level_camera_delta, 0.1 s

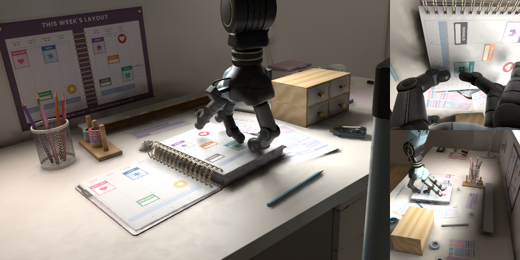R 80 327 749, -4 100 7, -59 -8 80, 17, tips 0 -22 159, 30 125 157, 0 18 160, -30 125 157. Base. Camera 361, -3 36 93, 100 9 0

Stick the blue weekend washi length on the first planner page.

R494504495500500500499t500500499i500500500m500500501r500501500 B500500500
